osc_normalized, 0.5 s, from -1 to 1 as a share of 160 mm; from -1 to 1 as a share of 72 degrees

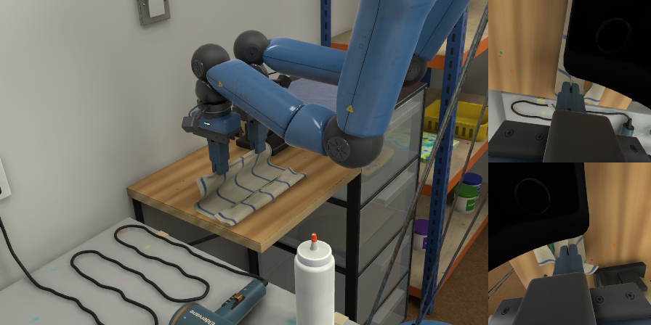R 460 76 82, 0 0 -100, 100 -5 0, 2. L 469 199 83, 1 0 -100, -100 5 -1, 2. Base. Camera -195 931 579, 57 -69 -44, -79 -60 -7

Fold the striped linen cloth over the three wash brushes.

[-0.614, 0.033, -0.096, 0.005, 0.050, -0.001, 0.90, -0.626, 0.031, -0.100, 0.001, 0.027, 0.000, 1.00, 0.000, 0.000, 0.000]
